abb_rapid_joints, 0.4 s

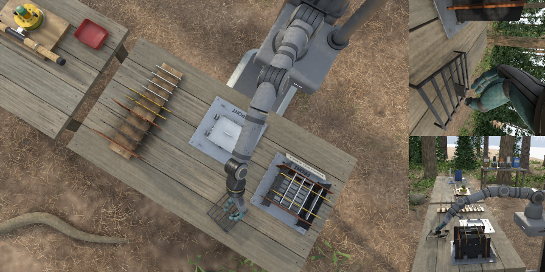R joints 2 75 21 36 26 25 -116, 768 118 872, 69 -18 -71, 25 97 0, 20, tips 13 23 105, 18 56 106, 4 56 105. Torso joints 525. Base. Camera 694 -36 1919, -12 -7 -99, -51 86 0
MoveAbsJ [2.1,74.8,20.6,36.3,25.7,24.9,-115.8], vmax, fine, tool0;
g_MoveTo 20.3;
Set_thumb [13.0,23.0,104.6];
Set_index [17.7,55.8,105.8];
Set_middle [3.5,55.9,105.0];
Set_torso [524.9];
Set_base [0.0,0.0,0.0];

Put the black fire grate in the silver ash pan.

MoveAbsJ [2.4,77.5,22.0,35.5,25.8,23.5,-118.0], vmax, fine, tool0;
g_MoveTo 8.6;
Set_thumb [13.0,29.0,104.6];
Set_index [17.7,48.8,105.8];
Set_middle [3.6,50.9,105.0];
Set_base [-0.1,0.0,0.0];
